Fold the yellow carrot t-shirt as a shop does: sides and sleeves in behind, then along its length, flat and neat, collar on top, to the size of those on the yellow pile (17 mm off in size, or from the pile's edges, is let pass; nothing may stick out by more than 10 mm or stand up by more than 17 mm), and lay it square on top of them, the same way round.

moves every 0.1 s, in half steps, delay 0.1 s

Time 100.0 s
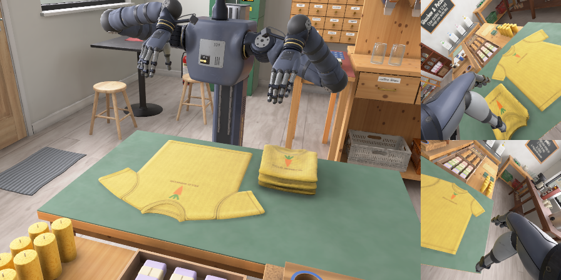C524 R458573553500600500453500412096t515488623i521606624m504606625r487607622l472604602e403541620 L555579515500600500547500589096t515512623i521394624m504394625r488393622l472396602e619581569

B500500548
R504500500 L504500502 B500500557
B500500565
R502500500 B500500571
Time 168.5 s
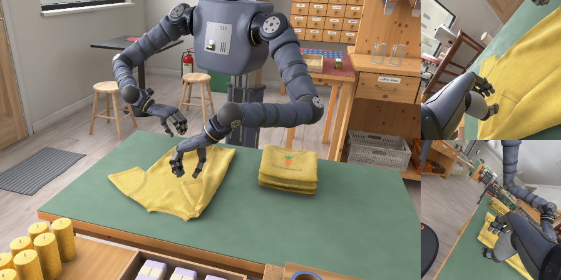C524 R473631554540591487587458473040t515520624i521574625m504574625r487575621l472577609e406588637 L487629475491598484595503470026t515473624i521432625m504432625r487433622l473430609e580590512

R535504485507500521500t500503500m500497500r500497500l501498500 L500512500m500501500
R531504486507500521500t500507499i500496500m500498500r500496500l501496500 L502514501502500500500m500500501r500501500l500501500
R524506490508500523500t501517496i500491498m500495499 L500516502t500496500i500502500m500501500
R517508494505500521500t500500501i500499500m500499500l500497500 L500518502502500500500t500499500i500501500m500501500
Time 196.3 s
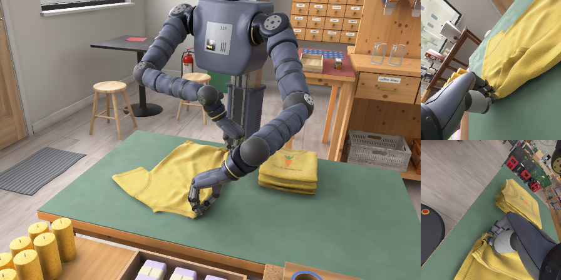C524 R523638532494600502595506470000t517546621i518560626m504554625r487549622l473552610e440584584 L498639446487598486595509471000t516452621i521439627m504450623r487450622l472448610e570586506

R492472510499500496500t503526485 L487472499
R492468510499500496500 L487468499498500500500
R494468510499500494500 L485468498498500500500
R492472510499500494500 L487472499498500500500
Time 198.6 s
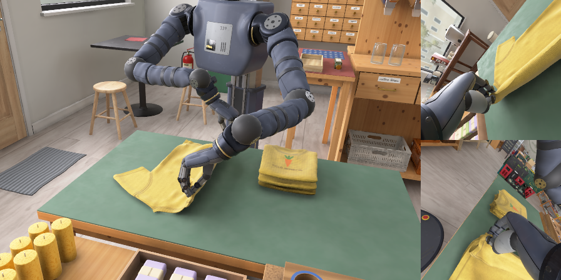C524 R519623536501600500596499470000t517546621i518560626m504554625r487549622l473552610e430580587 L491623446484597482595510470000t517452621i522439627m504450623r487450622l472448610e570583504

R475452517500500498500 L472452511497500505500
R475452515500500498500e470476510 L473452509497498505500
R473450515500500498500e470472510 L471450509499498504500
R471450514500500498500e470474512 L470450512499500504500
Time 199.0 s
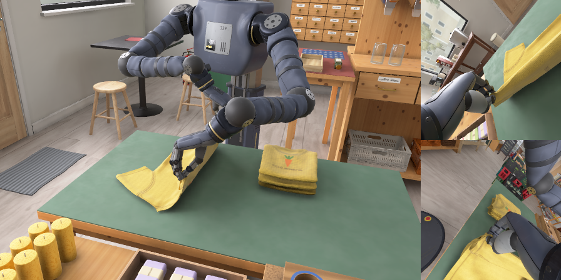C524 R513613540502600499595498470000t517546621i518560626m504554625r487549622l473552610e424576589 L485613448482596480595512471000t517452621i522439627m504450623r487450622l472448610e569581503

R468450512501500498500 L468450512497500505500
R468450512501500496500 L466450513497500505500
R466448513 L466448511497500505500
R462448512500500498500 L464448511495498505500
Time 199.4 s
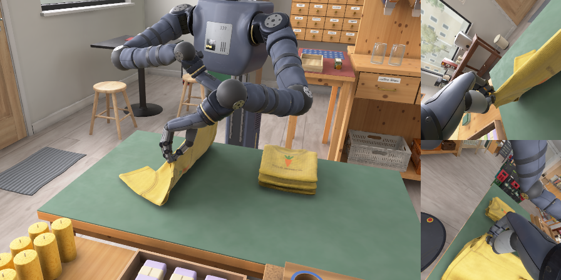C524 R508603543504600499595496470000t517546621i518560626m504554625r487549622l473552610e417571592 L479603450479595479595514471000t517452621i522439627m504450623r487450622l472448610e566579502

R460448512500500498500 L462448514495498505500
R460448514500500498500 L460448514497500505500
R458450515500500498500 L460448512497500505500
R458450513500500498500 L460450512497500505500
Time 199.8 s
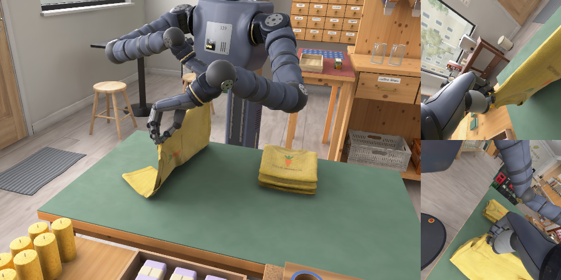C524 R498590546506600498595494470000t517546621i518560626m504554625r487549622l473552610e411566597 L470590453475594476594517471000t517452621i522439627m504450623r487450622l472448610e561576500

R458452513501500498500 L458450515497498505500
R458454513501500496500 L458452515496498507500
R456454515499500496500 L456454515
R456456515499500496500 L456456513497500505500
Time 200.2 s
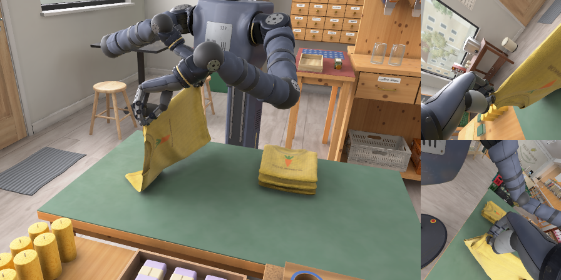C524 R489580548508600497595491470000t517546621i518560626m504554625r487549622l473552610e405561602 L461580456472592473594520471000t517452621i522439627m504450623r487450622l472448610e555573499

R454456514499500496500 L454456514495498505500
R452456514499500496500 L456458515495498505500
R453458516499500496500 L455458516497500505500
R453460516499500496500 L453460516497500505500
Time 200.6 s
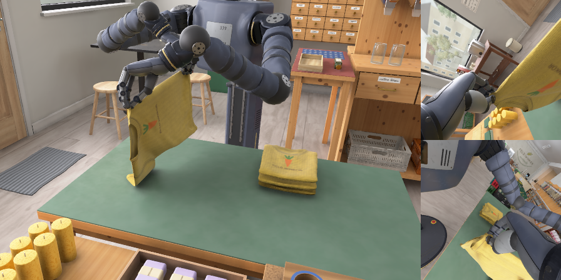C524 R480571551511599496595488471000t517546621i518560626m504554625r487549622l473552610e401558609 L452571459469591471593523471000t517452621i522439627m504450623r487450622l472448610e547569498

R453462516499500496500 L453462516497498505500
R450464515501500496500e482480534 L453464516495498505500
R448466515501500496500e484484535 L451466517496498507500e465478501
R447468518499500496500 L448468515498498507500
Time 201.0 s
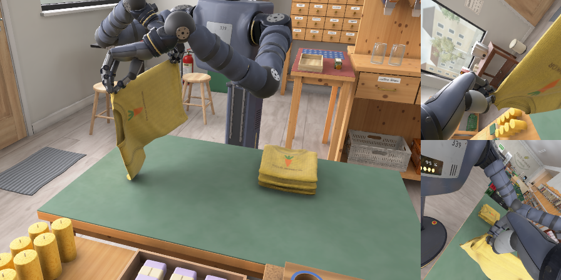C524 R470562554514599495594485471000t517546621i518560626m504554625r487549622l473552610e397555617 L441563462466589469592525471000t517452621i522439627m504450623r487450622l472448610e538565498

R447472518499500496500 L447470518498500507500
R443474519499500496500 L443472519498500507500
R439474520 L441474519498498509500
R437474520500500498500 L439474520498498509500
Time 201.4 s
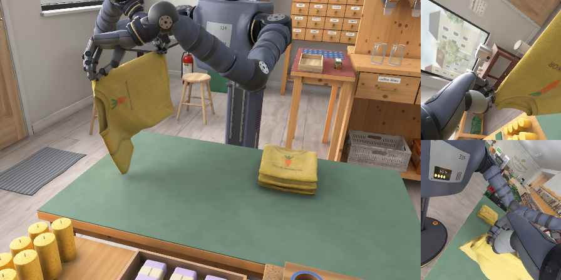C524 R458556558517598494594482471000t517547621i518560626m504554625r487549622l473552610e394554625 L430556466462587467591529471000t517452621i522439627m504450623r487450622l472448610e530560500

R437476520499500496500 L439478520498498507500
R439480520 L439480520498498509500
R441486519501500498500 L441486519498498509500t503476486
R443490519500500498500e495490528 L445490518498500509500
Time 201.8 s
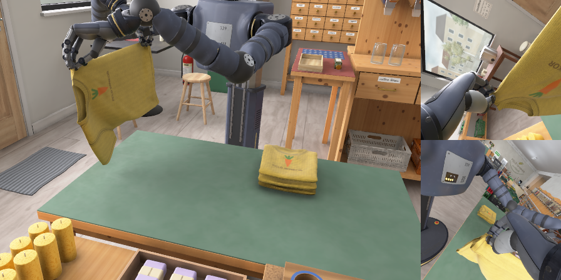C524 R443550563520598493593479471000t517547621i518560626m504554625r487549622l473552610e392552632 L414550470457584466590534472000t517452621i522439627m504450623r487450622l472448610e520556504

R447496518500500498500 L448496515498500509500
R451498517500500498500 L453498516500498506500
R452500514 L455500516500498506500
R452502514 L454502514500498506500
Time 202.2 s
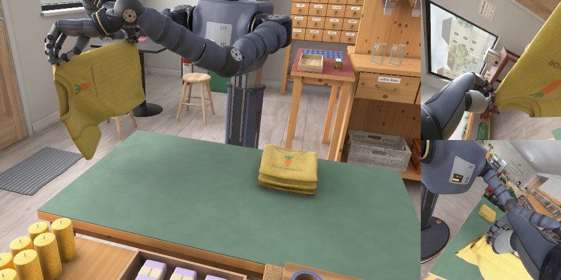C524 R431549566522597493593477471000t517547621i518560626m504554625r487549622l473552610e392552637 L403549474453581465588539473000t517452621i522439627m504450623r487450622l472448610e512553508

R455502516500500498500 L454502514500500506500
R456500515 L456500515500500506500e474480519
R458502515 L458502515500498506500e477478516
R462502512500500500500 L462504512500498506500e477478516
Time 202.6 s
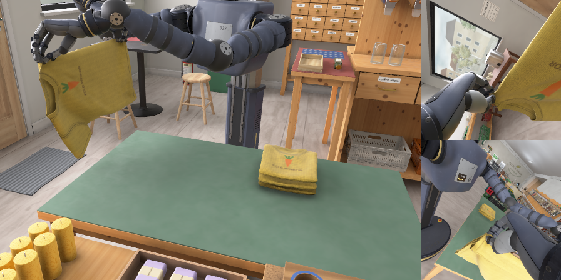C524 R422549569524597492593475471000t517547621i518560626m504554625r487549622l473552610e391552641 L394549477450579465586542473000t517452621i522439627m504450623r487450622l472448610e505549513

R464504511501500498500 L464504511500500506500e482476517
R466504511 L468504510500500506500e483476515
R479504507 L479502507e487488514
Le496500507
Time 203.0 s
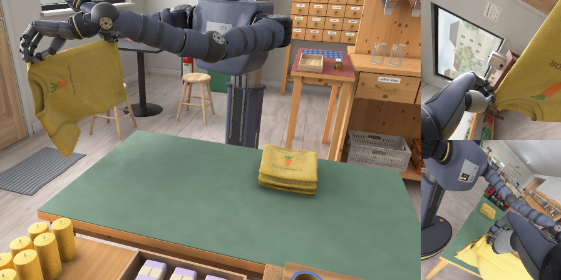C524 R413550572525597493592474472000t517547621i518560626m504554625r487549622l473552610e391552643 L384550480447577465585546473000t517452621i522439627m504450623r487450622l472448610e501544517

R500498500
R502498500
hold
hold
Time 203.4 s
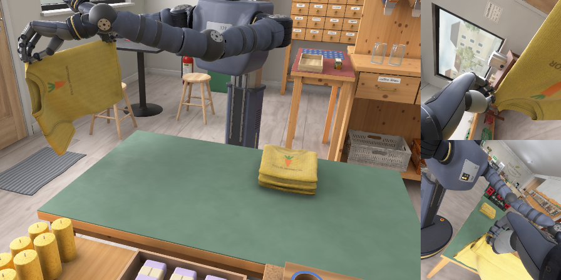C524 R412550572525597493592474471000t517547621i518560626m504554625r487549622l473552610e391551643 L383550480446577464584547474000t517452621i522439627m504450623r487450622l472448610e500544518

L500500500
hold
hold
hold
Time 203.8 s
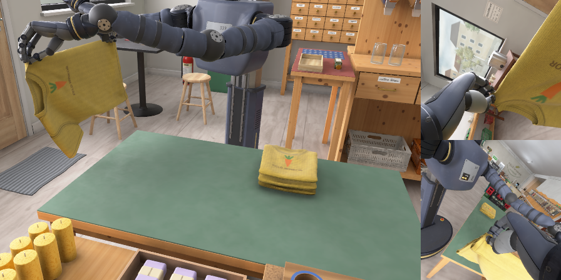C524 R412550572525597493592474471000t517547621i518560626m504554625r487549622l473552610e391552643 L383550480446577464584547473000t517452621i522439627m504450623r487450622l472448610e500544518

hold
hold
hold
hold
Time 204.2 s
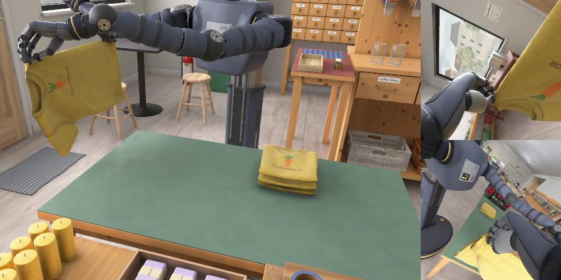C524 R412550572525597493592474471000t517547621i518560626m504554625r487549622l473552610e391552643 L383551480446577464584547474000t517452621i522439627m504450623r487450622l472448610e500544518

hold
hold
hold
hold
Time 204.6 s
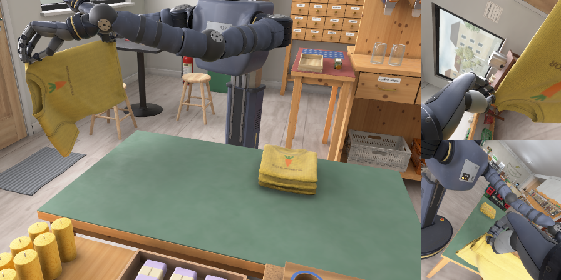C524 R412550572525597493592474471000t517547621i518560626m504554625r487549622l473552610e391552643 L383550480446577464584547474000t517452621i522439627m504450623r487450622l472448610e500544518

hold
hold
hold
hold
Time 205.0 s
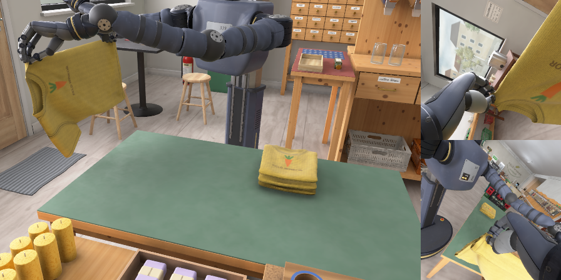C524 R412550572525597493592474471000t517547621i518560626m504554625r487549622l473552610e391552643 L383550480446577464584547474000t517452621i522439627m504450623r487450622l472448610e500544518

hold
hold
hold
hold
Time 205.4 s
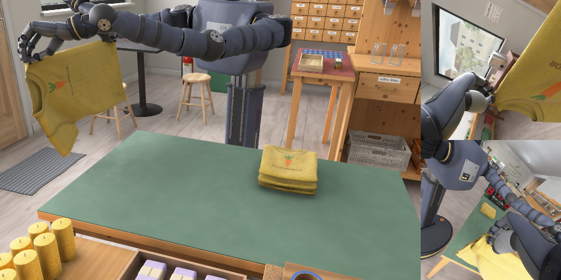C524 R412550572525597493592474471000t517547621i518560626m504554625r487549622l473552610e391552643 L383550480446577464584547474000t517452621i522439627m504450623r487450622l472448610e500544518

hold
hold
hold
hold
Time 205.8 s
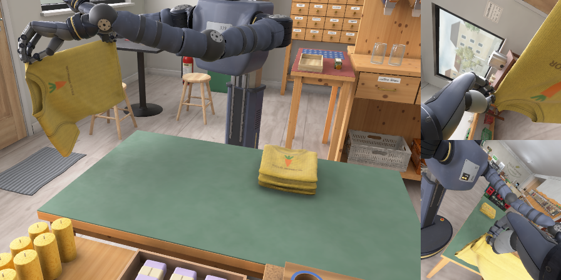C524 R412550572525597493592474471000t517547621i518560626m504554625r487549622l473552610e391552643 L383550480446577464584547474000t517452621i522439627m504450623r487450622l472448610e500544518

R496532501500500502500 L500530500e508510492
R491564504501500506500 L500562500e515526488
R489574505501500506500 L501576498e515532488
R490570502501500506500 L500572498e513526493
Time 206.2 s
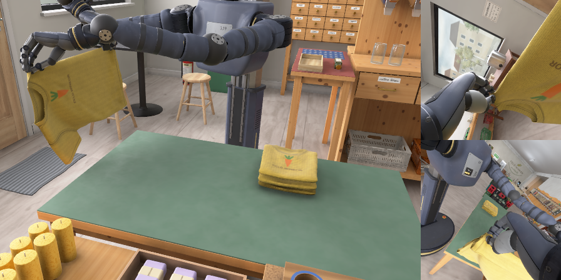C524 R410559573522597494593477471000t517547621i518560626m504554625r487549622l473552610e392554645 L383559480446577464584547474000t517452621i522439627m504450623r487450622l472448610e501546516

R494566501502500508500 L500568500e507518494
R495562503502502508500 L502566500e507516496
R497560503501500506500 L504560499e506520499
R497556503501500506500 L502556500e503522503
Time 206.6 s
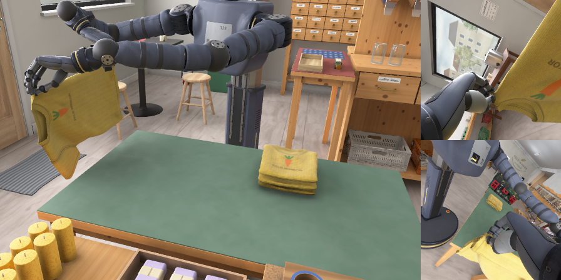C524 R408573573517598495594482471000t517546621i518560626m504554625r487550622l473552610e393558649 L383574480446577464584547474000t517452621i522439627m504450623r487450622l472448610e504551515

R498552500502500508500 L500554500e497516505
R498548500502500508500 L500548500e498516507
R498542500501500506500 L502542500e496518507
R500538502501500506500 L502540500
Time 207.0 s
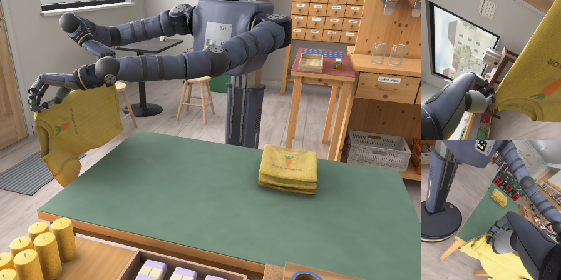C524 R408584573513599496595487471000t517546621i518560626m504554625r487550622l473552610e394562651 L383584480446577464584547474000t517452621i522439627m504450623r487450622l472448610e504555516

R502534501502500508500 L502534500
R502530500502500508500 L502530500
R500522500502500508500 L502524500
R502518500501502506500 L502518500
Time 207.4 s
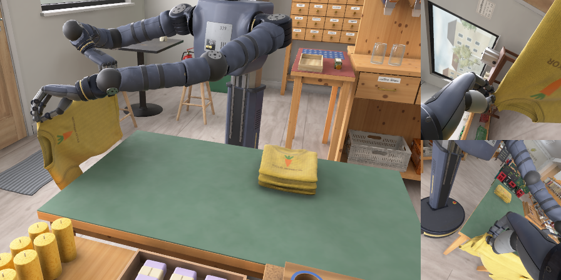C524 R408592574507600498595492471000t517546621i518560626m504554625r487550622l473552610e394564652 L384592480446577464584547474000t517452621i522439627m504450623r487450622l472448610e503559518

R512514497501502504500 L508512498
R521510495501500504500 L517510494501500498500
R537506491501500504500 L530506488503502495500
R550506485501500504500 L542504485503502495500
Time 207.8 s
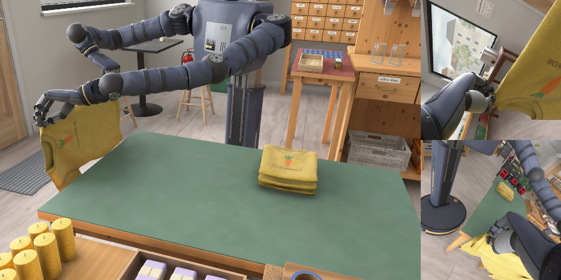C524 R410595573504600499595496470000t517546621i518560626m504554625r487550622l473552610e395565652 L386595479447578465585546474000t517452621i522439627m504450623r487450622l472448610e504561517

R561506482501500504500e500504485 L549506483503502495500
R567504479501500504500e499504482 L553506482503502495500
R565504479 L556506484505502495500
R563506482500500502500 L556506484
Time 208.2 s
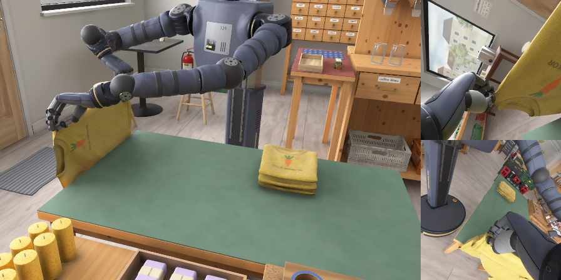C524 R424596569501600500596499470000t517546621i518560626m504554625r487550622l473552610e395566649 L397596476450580467586543473000t517452621i522439627m504450623r487450622l472448610e515562509

R560508483501500504500 L553508482503502497500
R558510483 L551508483503504495500e545500476
R560510483500500502500 L553508482505502495500
R560510483501500504500 L555508482505502495500
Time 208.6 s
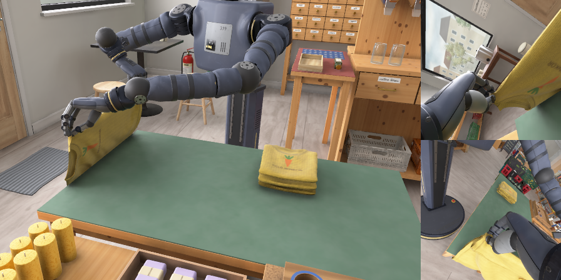C524 R436598565499600500596501470000t517546621i518560626m504554625r487550622l473552610e396569643 L408598472452582470587541473000t517452621i522439627m504450623r487450622l472448610e526563503

R560510483 L557512481503502495500
R559512481500500502500 L557512481503502495500
R560514483501500504500 L557514481503502495500
R558514483 L555514482503502495500
